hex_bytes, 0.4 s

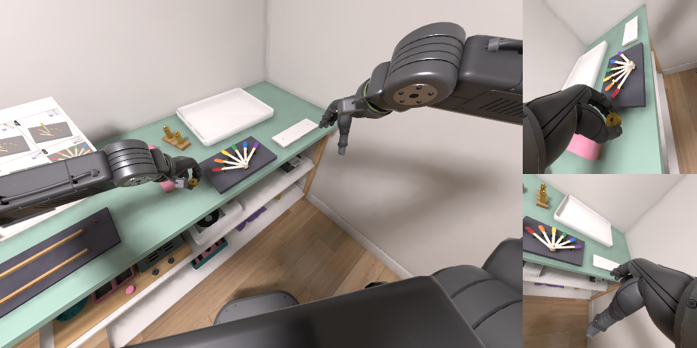R 166 260 329, 0 100 0, -18 0 98, 81, tips 13 -10 103, 18 89 104, 3 90 105, -11 90 102, -24 88 86. L -199 407 305, 0 100 -1, -22 -1 -97, 19, tips 13 -23 104, 20 -54 105, 6 -54 105, -9 -35 48, -18 -34 43. Base. Camera 1334, 0 77 64, 100 0 0

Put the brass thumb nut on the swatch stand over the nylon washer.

7FB7FF801800800800000800800800800800800800800800800800800800800800AAC4238347FF7FF7AFF2D800800800800800800800800800800800800800800800800800800
